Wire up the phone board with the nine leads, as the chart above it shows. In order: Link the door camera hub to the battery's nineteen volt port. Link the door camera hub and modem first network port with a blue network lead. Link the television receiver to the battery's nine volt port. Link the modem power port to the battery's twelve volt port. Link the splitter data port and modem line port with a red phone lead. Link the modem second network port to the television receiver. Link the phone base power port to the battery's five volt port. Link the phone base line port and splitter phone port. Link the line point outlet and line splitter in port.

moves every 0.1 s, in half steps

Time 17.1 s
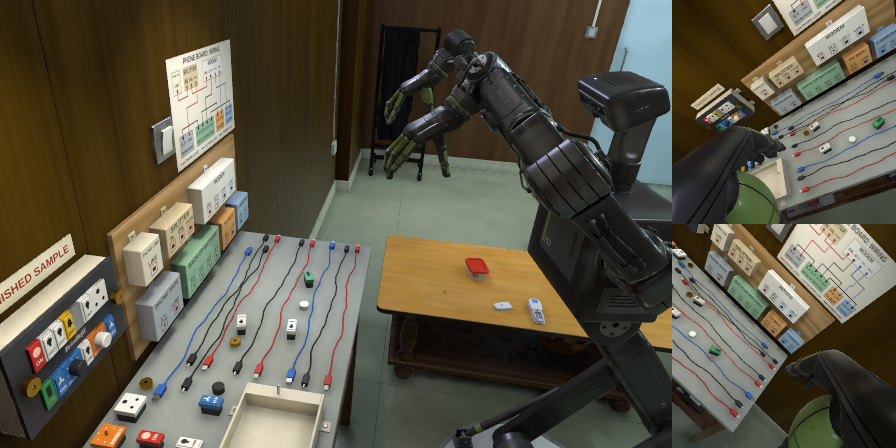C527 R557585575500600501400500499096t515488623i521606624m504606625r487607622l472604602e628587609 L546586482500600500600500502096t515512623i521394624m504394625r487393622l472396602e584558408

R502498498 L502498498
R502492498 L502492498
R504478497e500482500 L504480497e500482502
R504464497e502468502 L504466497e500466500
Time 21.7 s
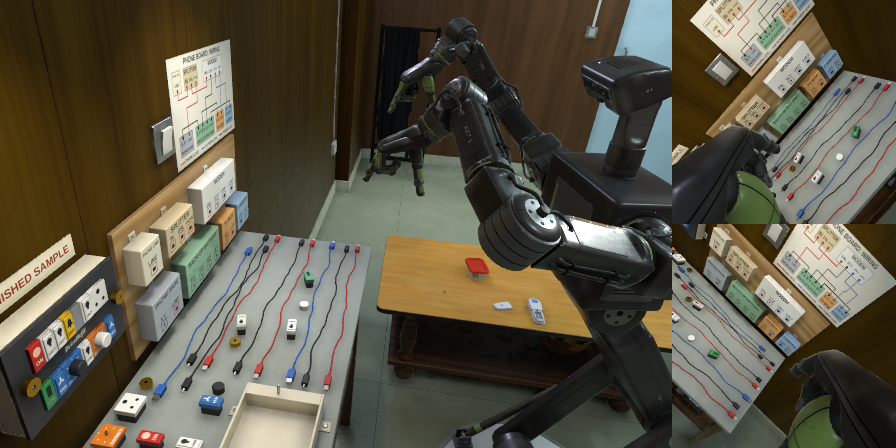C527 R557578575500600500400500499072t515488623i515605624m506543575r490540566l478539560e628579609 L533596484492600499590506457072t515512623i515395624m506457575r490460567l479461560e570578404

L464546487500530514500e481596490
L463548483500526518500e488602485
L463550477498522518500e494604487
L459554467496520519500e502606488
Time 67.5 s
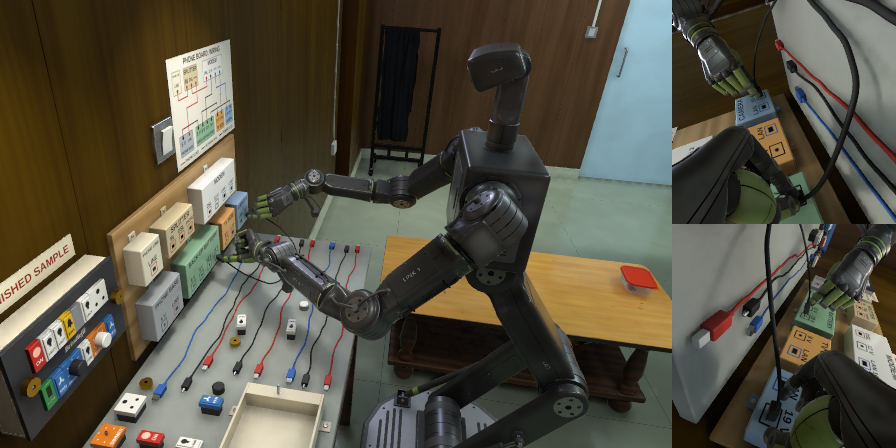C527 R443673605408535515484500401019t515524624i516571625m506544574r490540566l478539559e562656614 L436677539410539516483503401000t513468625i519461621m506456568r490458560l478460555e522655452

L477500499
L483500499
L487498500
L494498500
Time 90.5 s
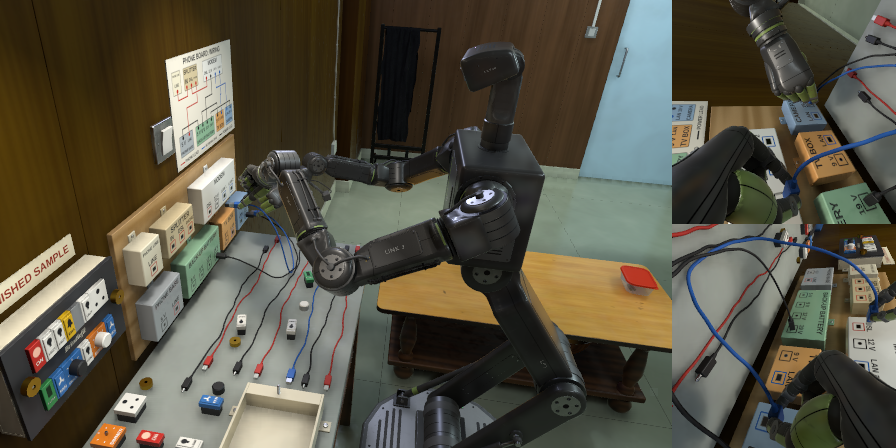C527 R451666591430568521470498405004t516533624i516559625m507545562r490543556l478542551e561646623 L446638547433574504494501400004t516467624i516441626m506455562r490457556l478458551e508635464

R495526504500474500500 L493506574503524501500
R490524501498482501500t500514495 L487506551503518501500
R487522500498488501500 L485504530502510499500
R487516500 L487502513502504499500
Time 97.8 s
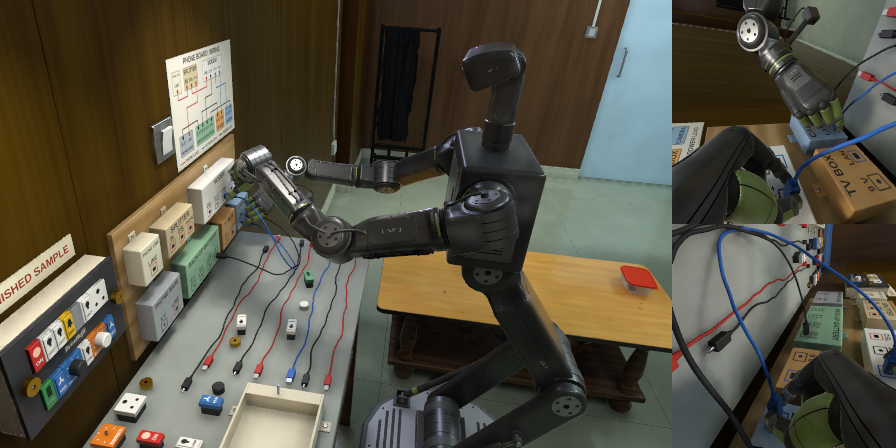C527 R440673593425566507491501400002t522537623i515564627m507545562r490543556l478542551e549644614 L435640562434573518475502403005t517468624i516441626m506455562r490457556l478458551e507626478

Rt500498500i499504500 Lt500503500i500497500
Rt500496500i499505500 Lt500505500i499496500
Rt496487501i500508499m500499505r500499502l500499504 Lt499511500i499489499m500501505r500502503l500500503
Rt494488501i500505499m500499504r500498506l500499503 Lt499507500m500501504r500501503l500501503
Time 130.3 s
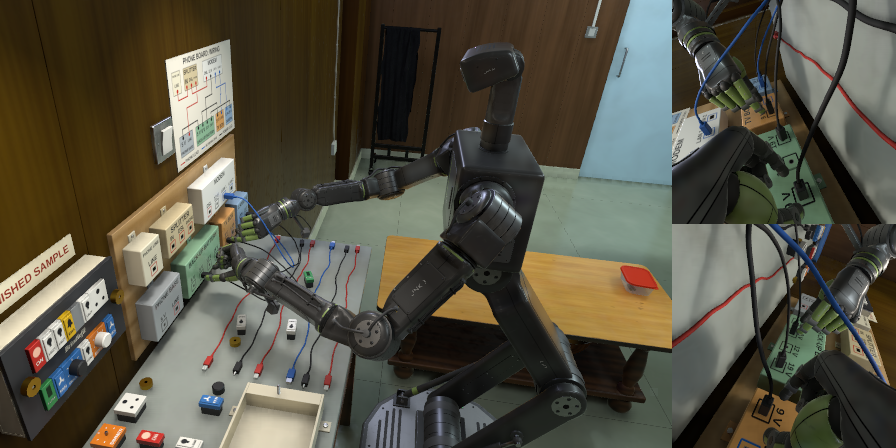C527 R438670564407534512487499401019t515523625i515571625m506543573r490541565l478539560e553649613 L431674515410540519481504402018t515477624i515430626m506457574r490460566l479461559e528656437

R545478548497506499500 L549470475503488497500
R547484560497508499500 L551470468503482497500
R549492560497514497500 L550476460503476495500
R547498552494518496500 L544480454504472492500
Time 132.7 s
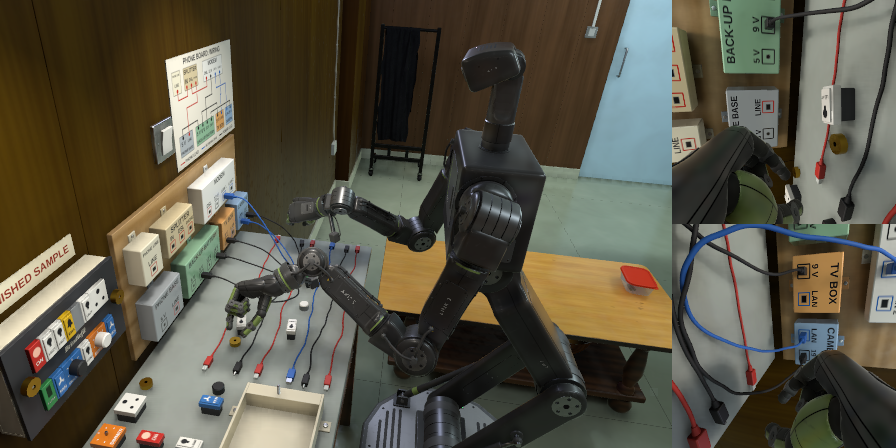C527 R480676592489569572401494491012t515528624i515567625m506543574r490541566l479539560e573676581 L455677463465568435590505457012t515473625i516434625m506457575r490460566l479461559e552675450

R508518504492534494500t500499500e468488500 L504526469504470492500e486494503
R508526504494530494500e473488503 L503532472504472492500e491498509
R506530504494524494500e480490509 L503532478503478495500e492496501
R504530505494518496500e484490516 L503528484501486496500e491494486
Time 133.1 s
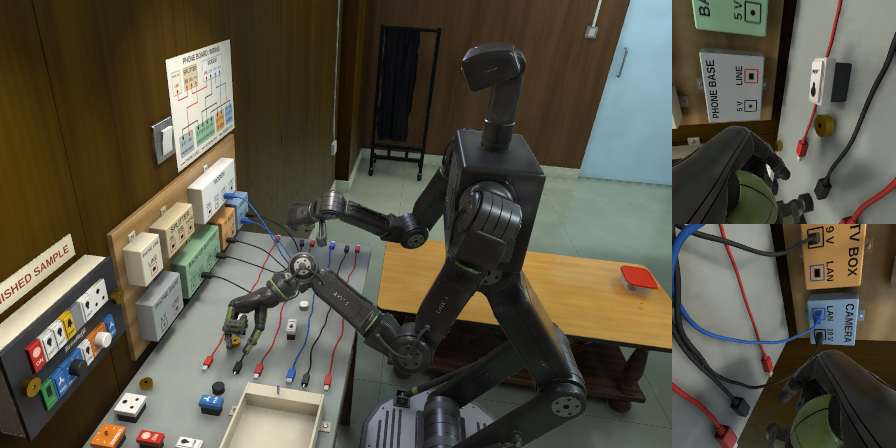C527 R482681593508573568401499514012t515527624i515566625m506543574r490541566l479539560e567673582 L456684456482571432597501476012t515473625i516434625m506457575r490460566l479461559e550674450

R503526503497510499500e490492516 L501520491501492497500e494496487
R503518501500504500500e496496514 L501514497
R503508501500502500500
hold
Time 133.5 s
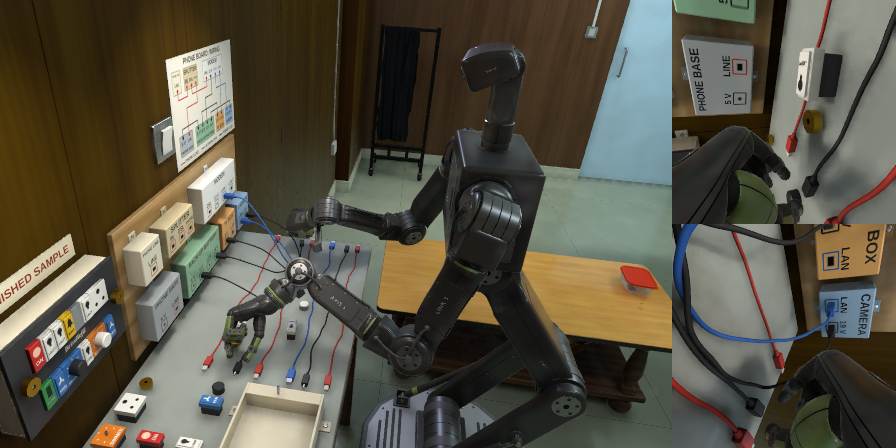C527 R482686594513573567402500519013t515527624i515566625m506543574r490541566l479539560e566673585 L456688455486572432598500480012t515473625i516434625m506457575r490460566l479461559e550674449

L502498499
hold
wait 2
R502502499498492501500e504498520 L503504501500496500500
R503508497498482501500e514498529 L503510501498494501500
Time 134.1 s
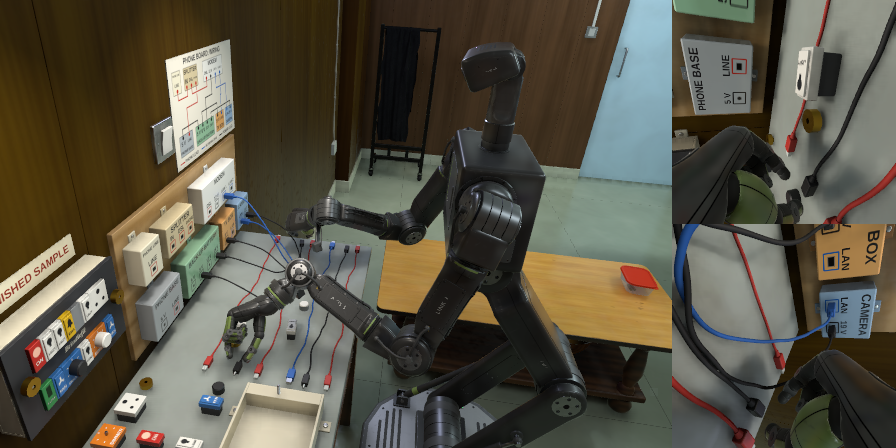C527 R482686593511574567401500517013t515527624i515566625m506543574r490541566l479539560e567672586 L456688455486572432598500481012t515473625i516434625m506457575r490460566l479461559e550674449

R503512497498478501500 L501512502498496501500
R504514494498478501500 L500514500500496500500
R503518497500484500500 L502516499
R502518499 L502514499
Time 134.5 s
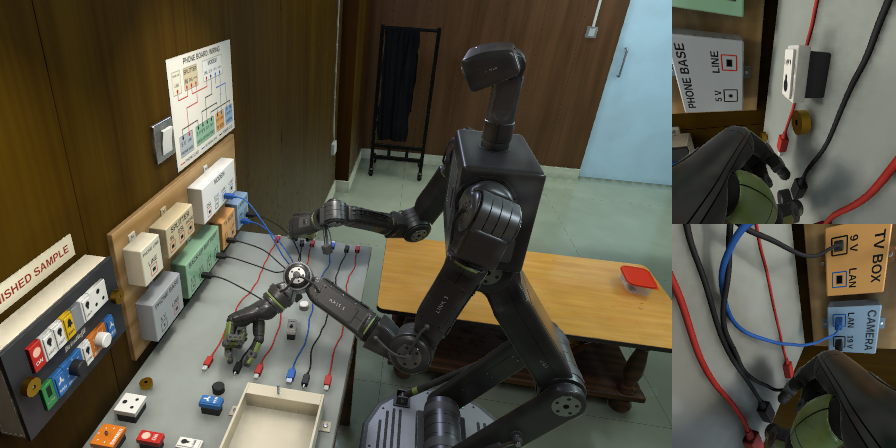C527 R482690592501574567400500502013t515527624i515566625m506543574r490541566l479539560e572673591 L456692455489571431599500484012t515473625i516434625m506457575r490460566l479461559e550674450

R502516499 L503512501
R502514499 L503510501
L502504499
hold
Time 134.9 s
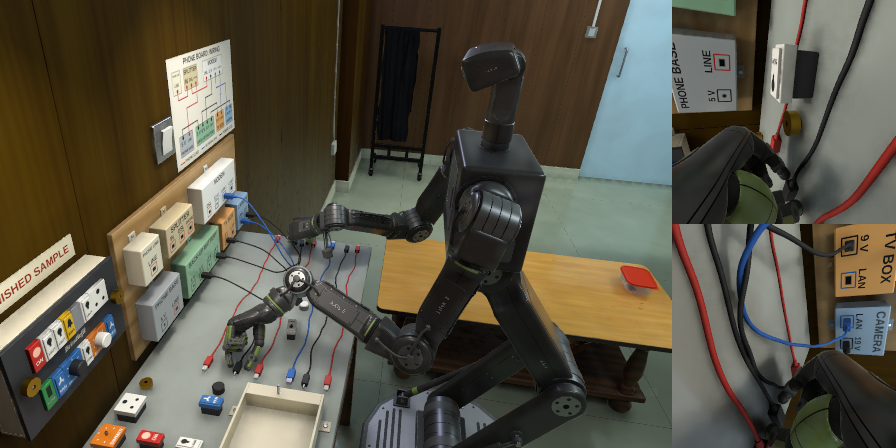C527 R482693592501574567400500502013t515527624i515566625m506543574r490541566l479539560e573673591 L456694455489571431599500484012t515473625i516434625m506457575r490460566l479461559e551675450

Rt500505500i500495500 Lt500494500i500505500
hold
Rt500505500i500494500 Lt500493500i500505500
Rt500505500i501494500 Lt500494500i500505500
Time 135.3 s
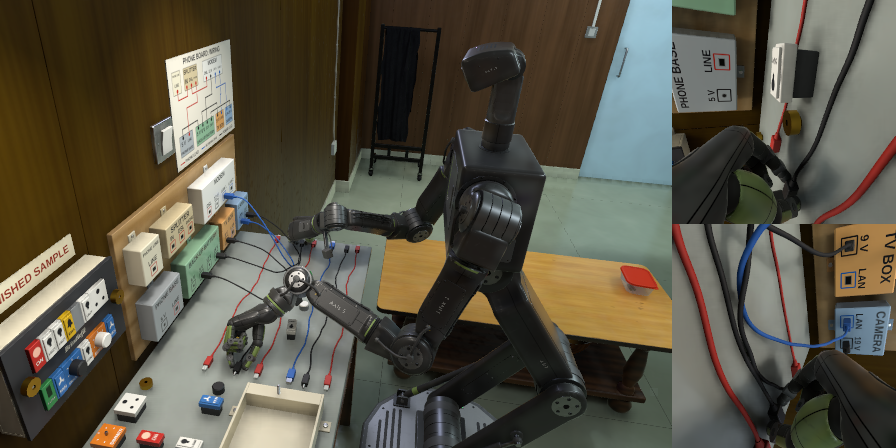C527 R482693592501574567400500502006t515532624i515563626m506543574r490541566l479539560e573673591 L456694455489571431599500484005t515467625i516438626m506457575r490460566l479461559e551675450

Rt500505500i501494500 Lt500494500i500505500
Rt500505500i501493500 Lt500498499i500502499
Rt500503499i501494498 Lt501493497i501507497m500500498r500500499l500500499
Rt501509497i502488496m500500499r500500499l500500499 Lt502488495i502512495m500500497r500500497l500500497
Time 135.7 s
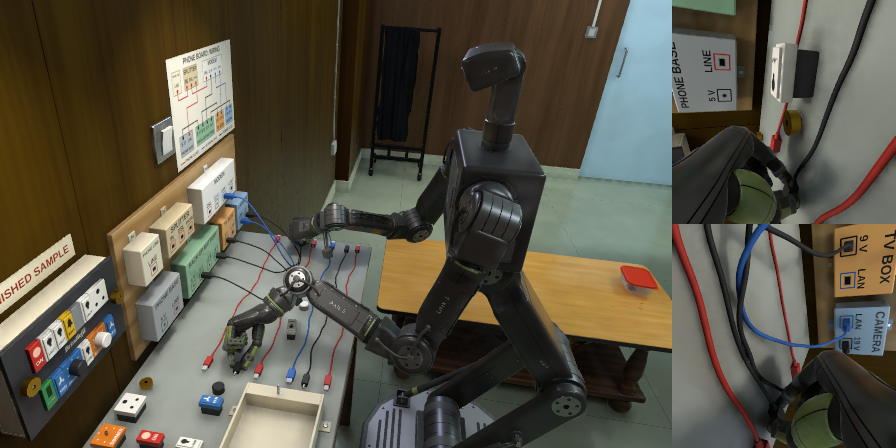C527 R482692592501574567400499502003t515534625i515560627m506543574r490541566l479539560e573673591 L456694455489571431599500484002t514466625i516440625m506457574r490460566l479461559e551675450

Rt501516495i503482494m500500497r500500497l500500497 Lt502487496i502512496
Rt501518495i503481494l501500497 Lt501492498i501507498m500500497r500500497l501500497
Rm500500497r500500497 L503496501t501494498i501506498m500500497r500500497
R502492499m500500497r500500497l501501497 L503490501m500500497l500500498
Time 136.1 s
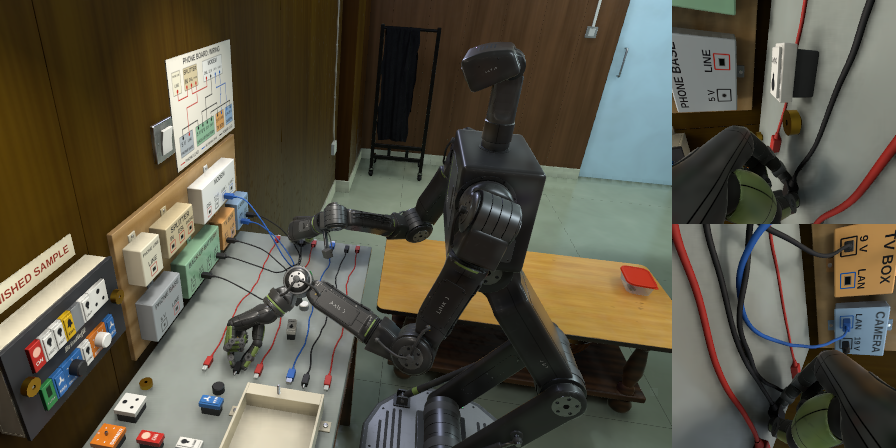C527 R482692592501574567400499502001t515535625i516558627m506543571r490541562l479539557e573673591 L456694455489571431599500484002t515465624i516440625m506456571r490460562l479460556e551675450

R502484499t502517494m500500497 L501482504m500500497r500500497l500500498
R501470497t502516495i503483494m500500497r500500497l500500498 L501470504m500500497r500499498l500499498
R501464496t501511497i502488496m500500497r500501497l500500498 L501464504
R501474497t501510497i502489496m500500497 L503474503m500500497l500499499
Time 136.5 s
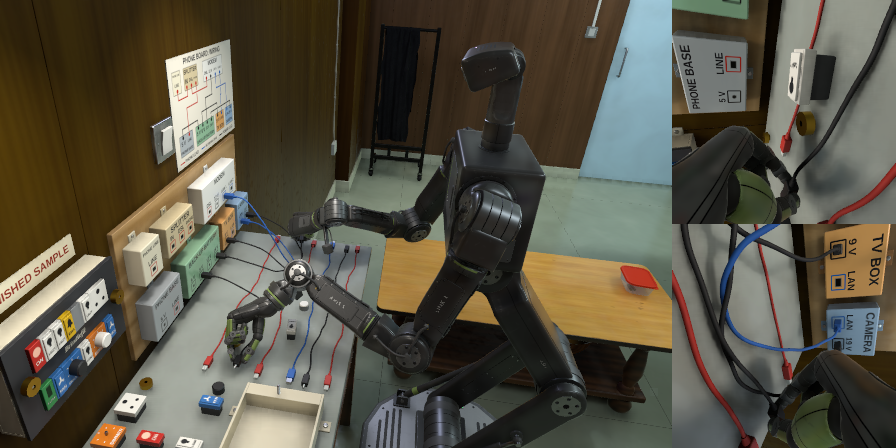C527 R482689592501574567400500502001t515535625i516558627m506543567r490541560l479540554e571673590 L456690456488571431599500484002t515465624i516441625m507456567r490460559l479460553e549674451

R502488499m500501498l500501499 Lr499499499
Ri502489497r499501499
L502498499
L504496499
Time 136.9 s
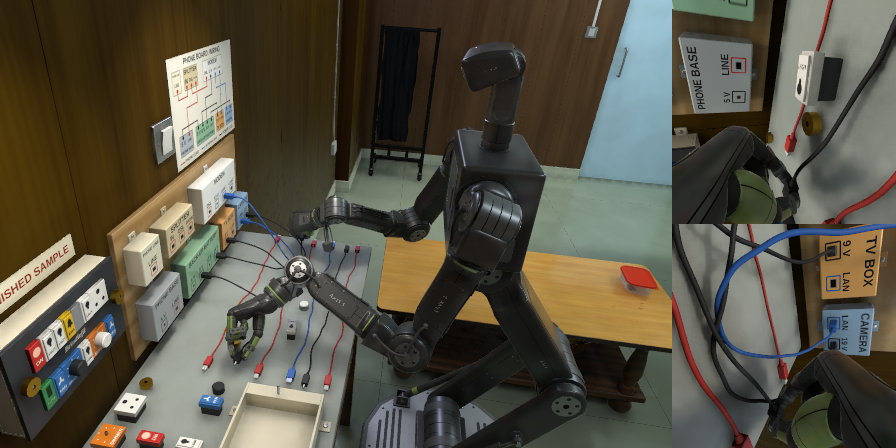C527 R482687592501574567400500502002t515535625i516559627m506544565r490542558l479541553e571673590 L456688456489571431599500484002t515465624i516441625m507456565r490459558l478459553e549674451

R511492501 L510490499
R519484500 L520480502
R527472497500496500500 L530464507500504500500
R527460493500492500500 L536448513500510500500
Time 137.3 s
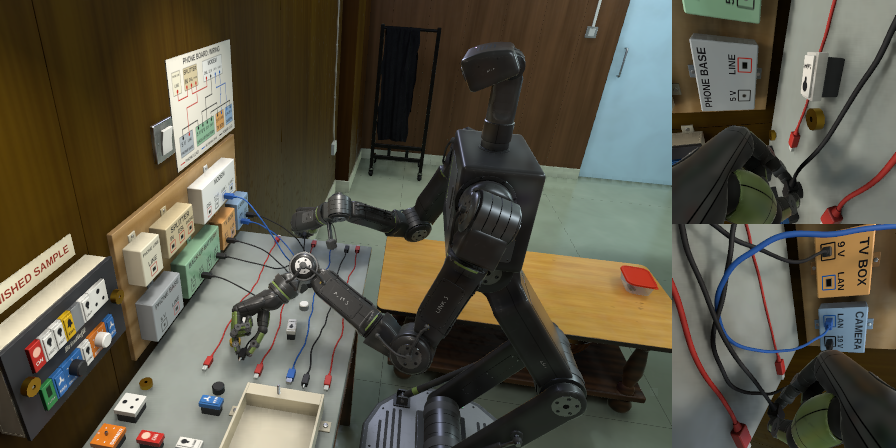C527 R485683591500574567400500501002t515535625i516559627m506544565r490542558l479541553e572673591 L460684456488571431598500483002t515465624i516441625m507456565r490459558l478459553e550675450

R521448487500486500500 L537436523500516500500
R510438480499480498500 L535428535500522500500t501492498m500499500r500499499
R496432474500474500500 L523426545500530500500t501491498i501508498m500499499l500500499
R483430468498472501500 L512430549500534500500t501489497i502509497r500499498
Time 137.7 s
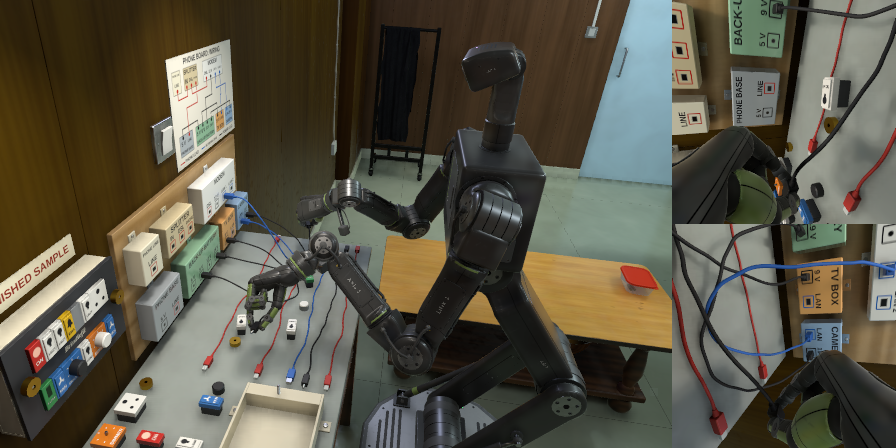C527 R487671587491574567401500486002t515535625i516559627m506544565r490542558l479541553e570672593 L466670464476572434594500467002t515465624i516440625m507455565r490458558l478459553e550674449

R472430461498470501500 L500438551500536500500t501488497i502511497m500500499r500499498l500499499
R466432454498468501500 L489448550500536500500t500493498i501507498m500500499
R462436449500468500500 L477458550500536500500t500494498i500506498r500499500
R456438445500468500500e437462494 L468466551500534500500m500500501r500500501l501500501
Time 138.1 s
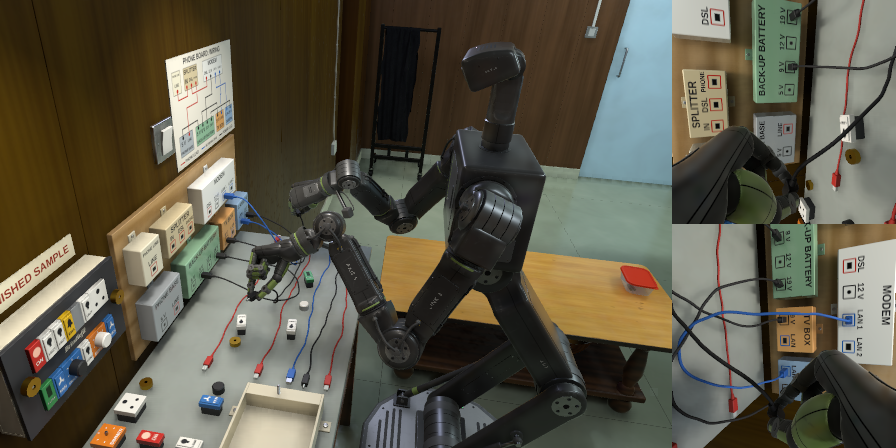C527 R479657578476574562407500464002t515535625i516559627m506544565r490542558l479541553e559666592 L463659475460571443582500443002t515465624i516440625m507455564r490457556l478458551e543671450

R454438444498468501500e434448509 L466470549500534500500t501493498i501507498
R454436444498468501500i501488496e435444509 L464472550500536500500t501491498i501509498
R456438443498470501500t501512496i501486495m500500499l500501499e440440509 L463470548502536499500t502490497i502510497m500500499r500500499l500500499
R456438443498468501500t501514496i502485495r500501499e444438504 L463470548502536499500t502489496i502512496
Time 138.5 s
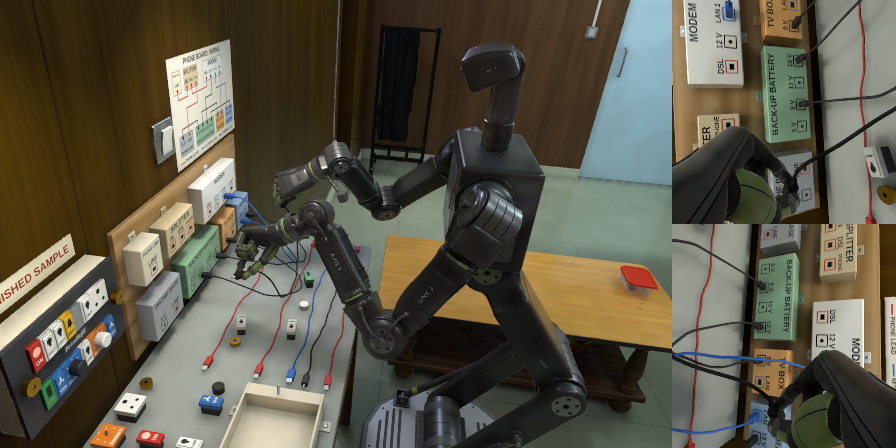C527 R468644565462575555418500443002t515534625i516558627m506544565r490542557l478541553e545655593 L454653486447572455564500423002t515465624i516440626m507455564r490458557l478458552e534666452

R454438444498468501500t502516495i503484494m500500498e447434507 L463470548502536499500t501487496i502513496r500499499
R456440443498468501500t502517494i503483494r500501499l500500499e450428508 L463474548501536502500t501486495i502514495r500499499
R456446449498468501500t502519494i503482493e458432508 L466480549501536502500m500500499
R458454457498468501500e466438507 L470488550502536499500
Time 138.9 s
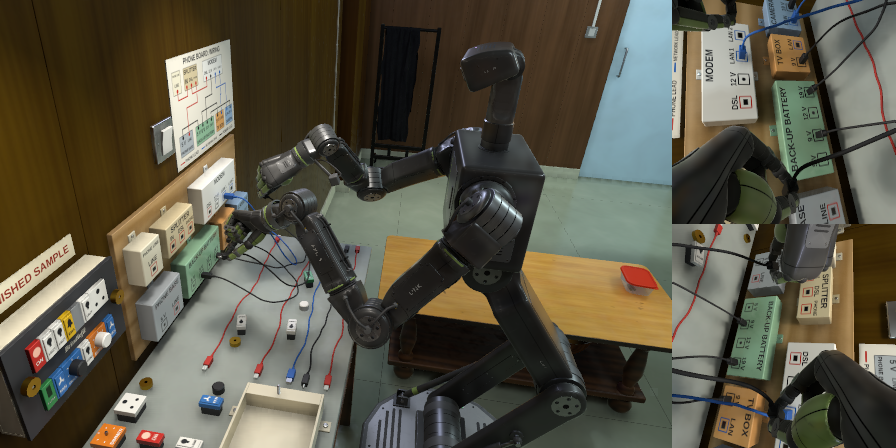C527 R457632553451575544433500426002t514534625i516558626m506545563r490543556l478541551e534640594 L445648497437572471542500409001t514464624i516441625m507455563r490457556l478458551e527660453

R462472468496468501500t502518494e479452513 L475506552502536499500
R465490482496468501500e492474513 L480524555501536502500
R468510494498468501500e501494510 L489544561500536500500
R472524503498468501500 L493558561502536499500
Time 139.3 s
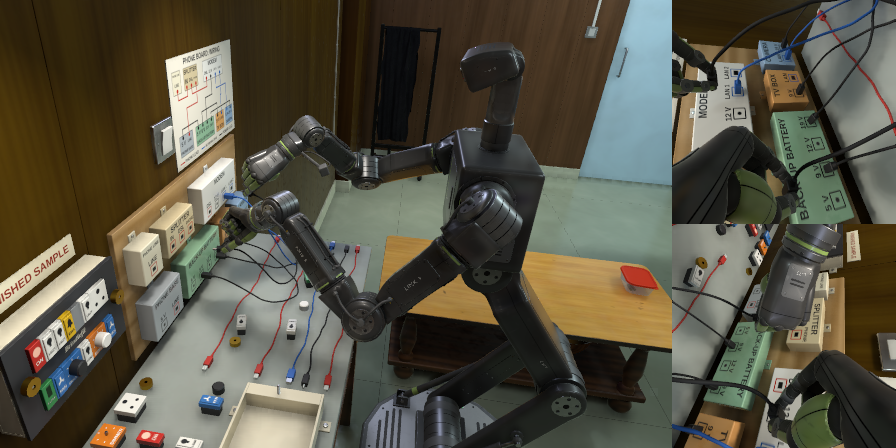C527 R449629547442576530452499412002t514534625i516558626m506545563r490543556l478541551e532633596 L440653510432572489516500401001t514464624i516441625m507455563r490457556l478458551e524658455

R473530509498470501500 L495566561502536499500t502488497i502512496
R473530509498472501500 L494566557501534502500t502487496i502513495e492492494
R475526506498476501500t502516495i503484495m500501499r500500499 L491562549501528502500t502486495e488486496
R474520504499480503500t501512497i502489497 L487556536500522500500
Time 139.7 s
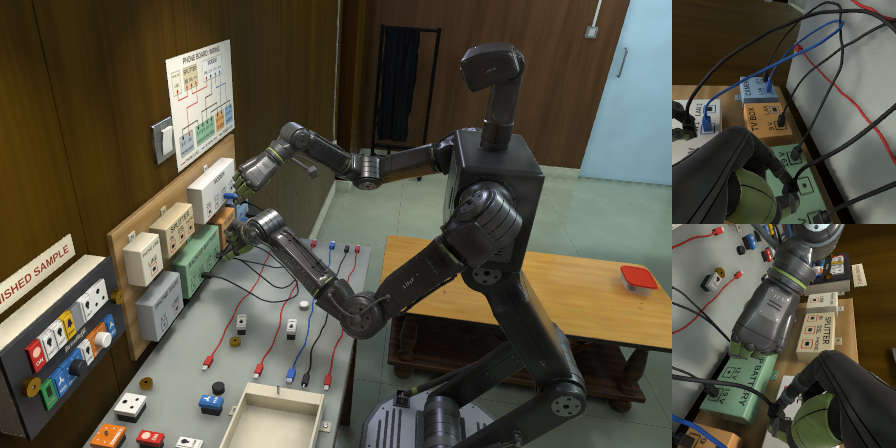C527 R442636548437576517471498404002t514534625i516558627m506545563r490543556l478541551e533634598 L438668523431572506492500400001t515465624i516441625m507455563r490457556l478458551e523657455

R478512503499486503500t501510497i502490497m500500501r500499500 L487546525502516499500e490488508
R484508503r500500501l501500501 L488536515e487486498
R490502501500498500500m500499502 L491522503500502500500
R494498500r500500501 L494512502t502491497i502510497
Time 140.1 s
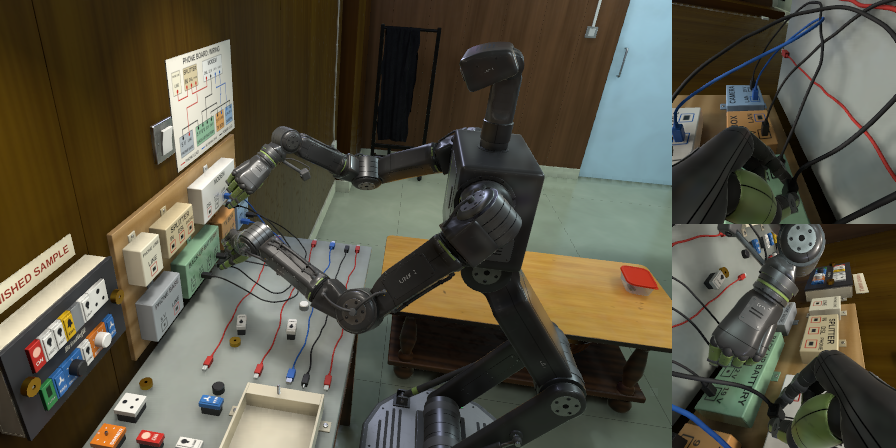C527 R438638549435575512478497403002t514534625i516558627m506545564r490543557l478541552e532633597 L435676527432573511485501401001t515464624i516441625m507455563r490457556l478458551e521655456

L498504501t501495498i501506498
Lm500500501r500500501
Lm500500502r500501501l501500501
Lt501493499
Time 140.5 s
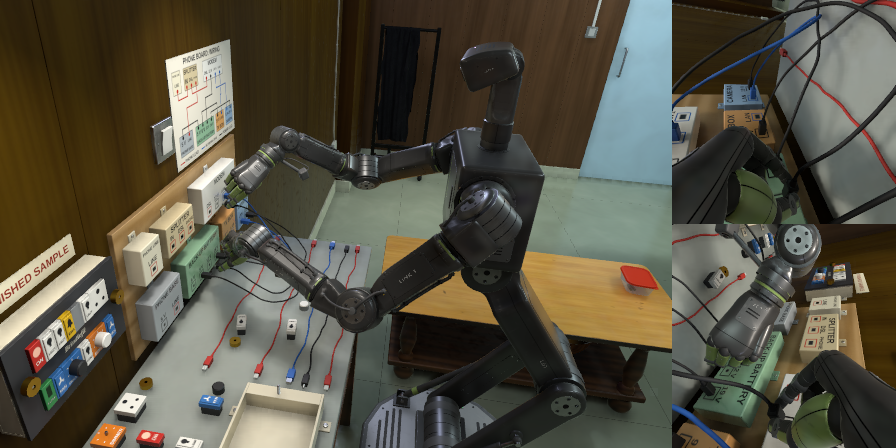C527 R437638549436575512478497403002t514534625i516558627m506544564r490543557l478541552e532633596 L434677527432573511484501401002t515466624i516441625m507455564r490457557l478458551e521654456

hold
R498498501497500499500 L498496501502500499500
R492498503497500497500 L494494500501500497500
R490498501495500497500 L490492501501500496500
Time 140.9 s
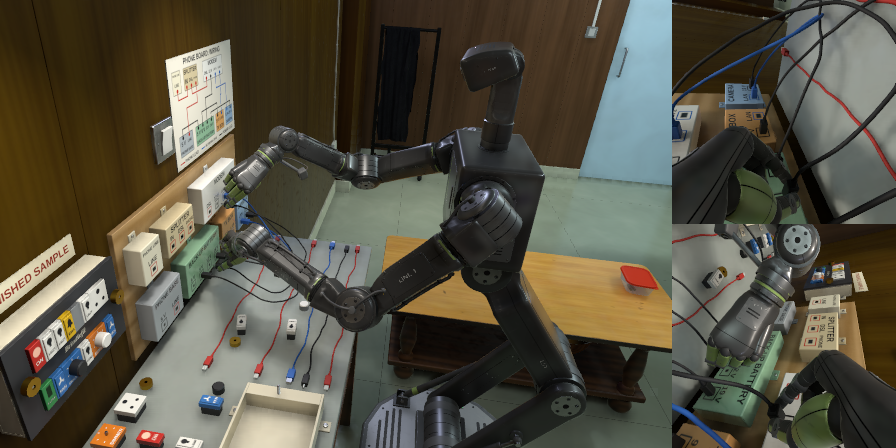C527 R436638549436576512478496403002t514534625i516558627m506544564r490543557l478541552e531632596 L434677527433573512484502401002t515465625i516440625m507455564r490458557l479458552e520654457

R489498499495500497500 L490494501
R492498501 L492498503
R492496503 L494496502500500500500
R494496502 L496496501
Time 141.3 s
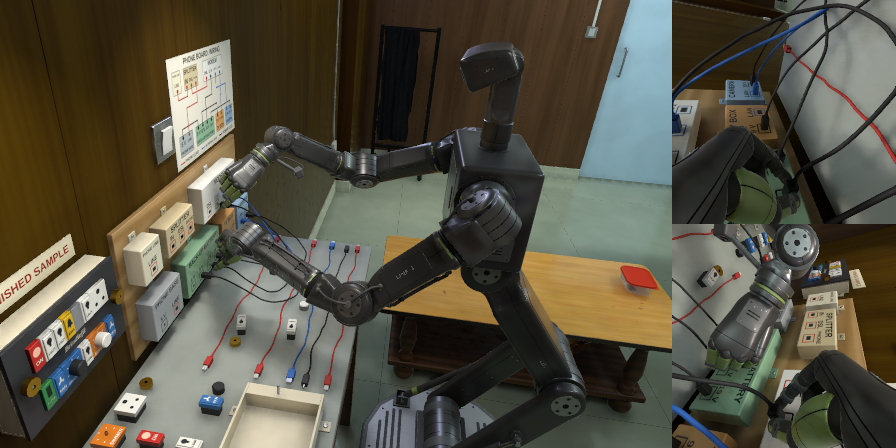C527 R434639549437577510478494403002t514534625i516558627m506544564r490543557l478541552e530631594 L431677528434574512484502401002t515465625i516440625m507455564r490458557l479458552e519652459

R496496501 L496498499
R496498501t501512497i501488496
Rt501514496i501487495
Rt501515495i502485495m500501499r500500499l500500499 Lt500492497i501507498
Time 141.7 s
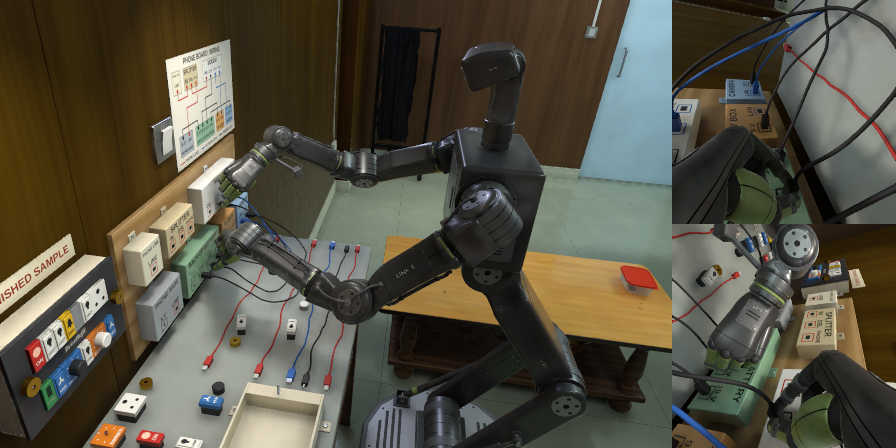C527 R433638549437577510478494403002t515534625i516558626m506544564r490543557l478541552e530630594 L431677528434574512484502401002t515465625i516440625m507455564r490458557l479458552e518651459

Rt502517495i503484495 Lt500490497i501509498m500500499
Rt501519494i503482494 Lt501488496i502511496r500499499l500500499
R503498501t501518494m500500499r500501499 L500496500t501487496i502513496
R504498501 Lt501486495i502514495
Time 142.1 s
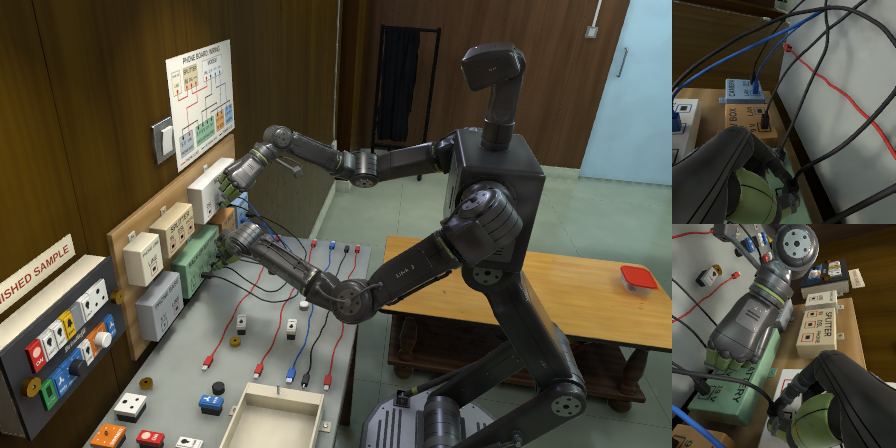C527 R433638549437577510478494403002t515535625i516558627m506545563r490543556l478541551e530630594 L431677528434574512484502401002t515465624i516441625m507455564r490457557l478458551e518651459

R508498499i503481493 Lt501487496i502512496m500500499
R510496499 Lt501486495i502513495
R510496499t501513496i503485495l500501500
R510498499t501510497i502489496
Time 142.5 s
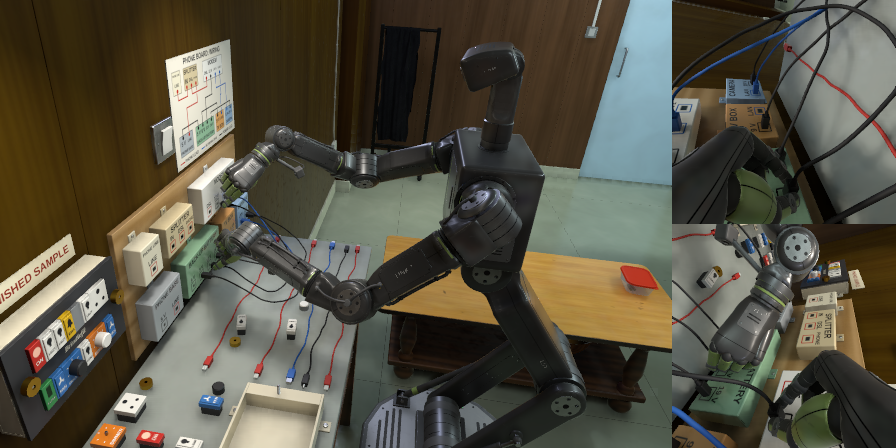C527 R435638549437577510478494403002t515535625i516558627m506545563r490543556l478542551e530631595 L431677528434574512484502401001t515464624i516441625m507455563r490457556l478458551e518651459

Rm500500501r500499501l501500501
hold
Ri501489497m500499502
hold
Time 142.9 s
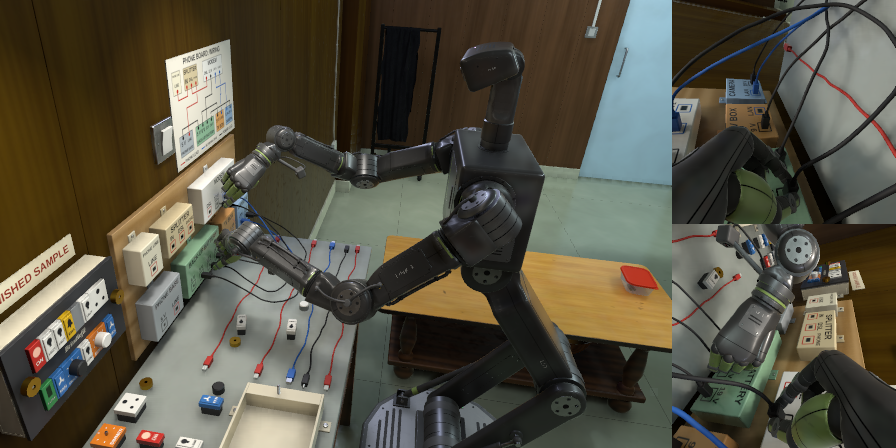C527 R435638549437577510478494403002t515534625i516559627m506545564r490542557l478541552e530631595 L431677528434574512484502401001t515464624i516441625m507455563r490457556l478458551e518651459

hold
hold
R500498500
R498498501
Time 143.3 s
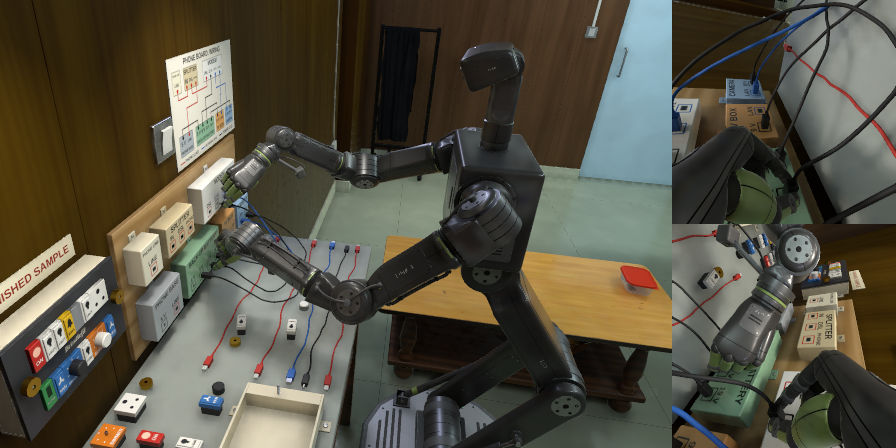C527 R435638549437577510478494403002t514535625i516559627m506544565r490542557l478541552e530631595 L431677528434574512484502401001t515464624i516441625m507455563r490457556l478458551e518651459

R496498499
R496496499
R494496500
R494498502
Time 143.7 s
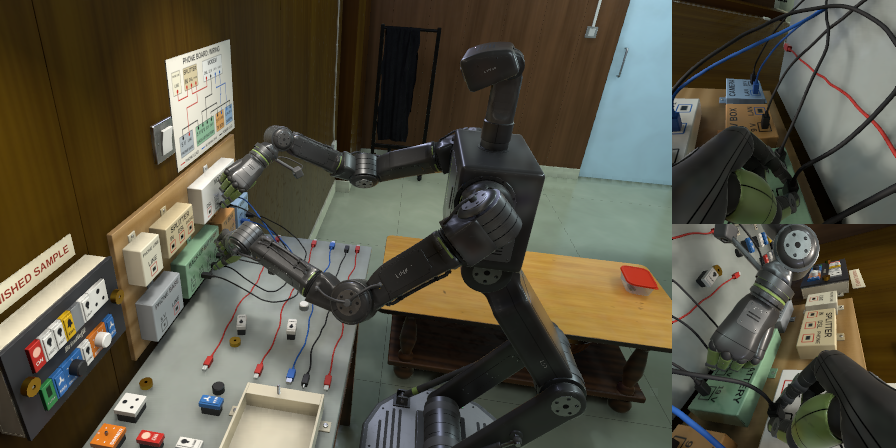C527 R434638549437577510478494403002t515534625i516558627m506544565r490542557l478541552e530630594 L431677528434574512484502401001t515464624i516441625m507455563r490457556l478458551e518651459

R494498502
Rt499512497i502487496r500500501 Lt501491497i501510497r499500499
Rt499513496i502486495m500500499r499500500 Lt501495499i501506499r499500500
Rt499515495i503484494m500501498 Lm500500501l500500501
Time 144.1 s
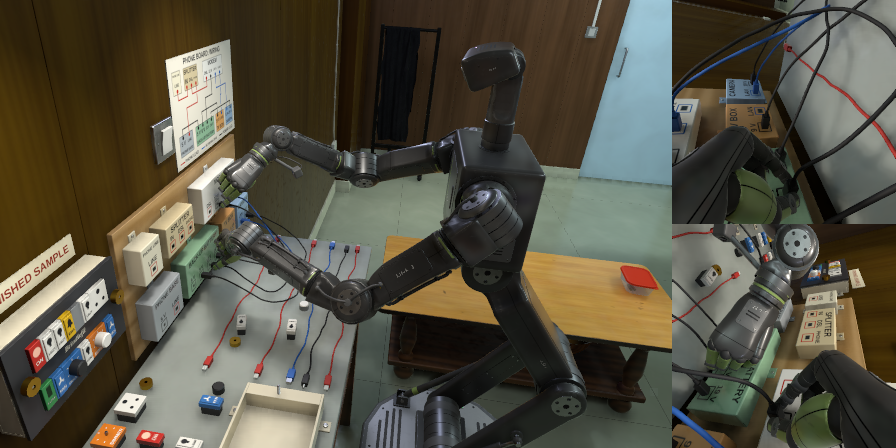C527 R433638549437577510478494403002t515534625i516558627m506544565r490542557l478541552e529630594 L431677528434574512484502401002t515465624i516440625m507455563r490457556l478458551e518651459

Rt500516495i503483494r500501499l500500499 Lm500500502r500500501
Rt500518494i503482494 Lt500493498
Rr500501499
R499498503501500502500i503482493 L500498500501500502500
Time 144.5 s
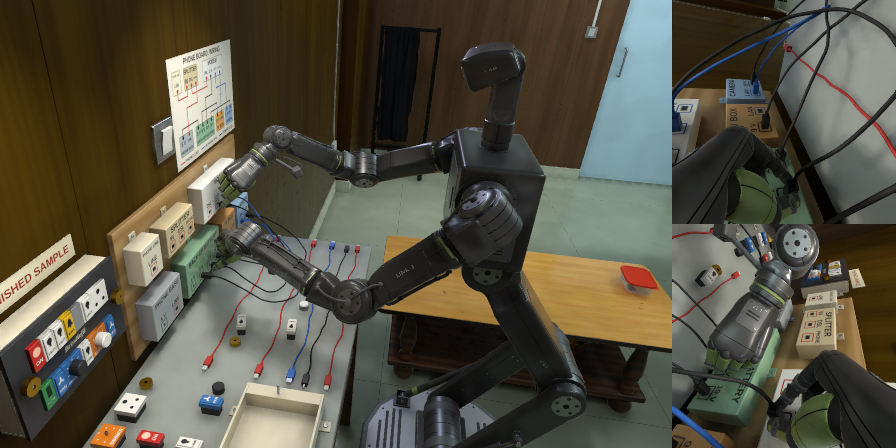C527 R433638549437577510478494403002t515534625i516558627m506545563r490543556l478541551e529630594 L431676528434574512484502401002t515465624i516440626m507455564r490457557l478458552e518651459

R501500502503500516500 L503500501503500516500
R503502501506500530500 L504502501506500530500i501507497r500501501l501501501
R503502501506500538500 L506504498506500536500t501491498i501509497r500501500l501500500
R503502501507500540500 L506502498506500538500t500494498i500506498
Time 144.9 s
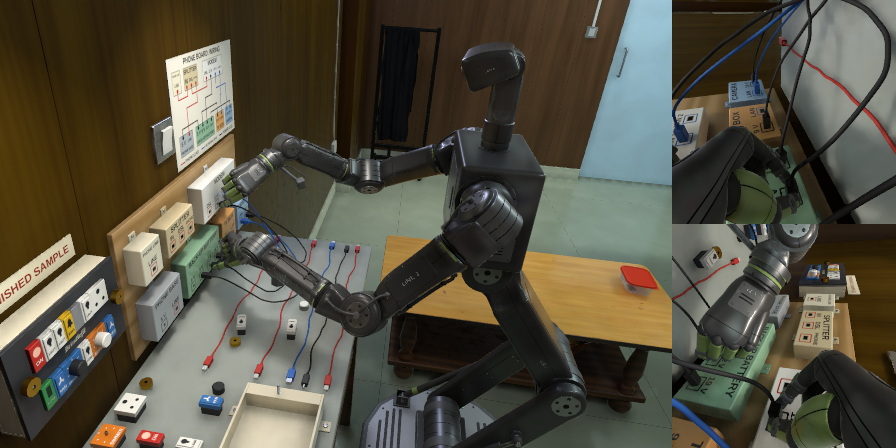C527 R433638549423562512479494402002t516534625i517557626m506545563r490543556l478541551e533636597 L431677528420558514484502401002t515465625i516441625m507455565r490458558l478459552e523657456

R503502501507500540500 L504502501507500540500
R500502500506500536500 L504502501505500534500
R497498503503502516500 L502500499503500514500l500501501
R497496503501502496500 L498496501500500494500
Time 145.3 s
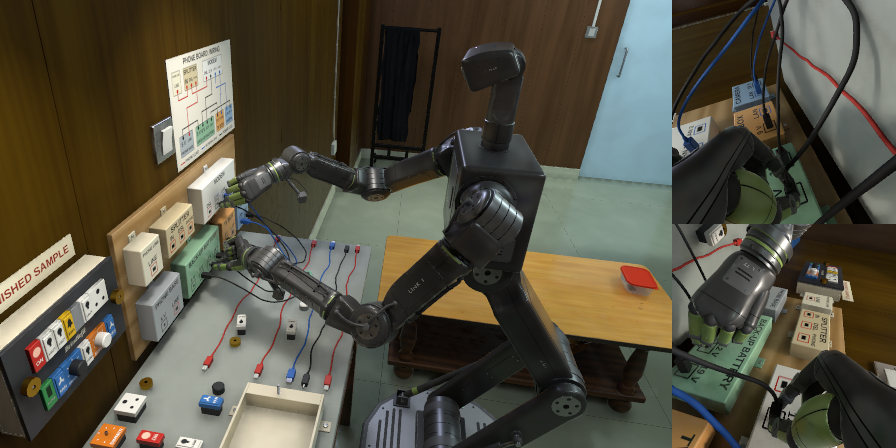C527 R433639549413548514480493402002t514534625i517557626m506545563r490543556l478541551e539643599 L431677528411543516483502401002t515465624i516440625m507455565r490458557l478459552e529662454

R496494501499500492500 L498496501499500490500
Lt500493498i501507498
Lt501491498i502509498r500499500l500499499
Lt501490497i502510497m500500499r500499499
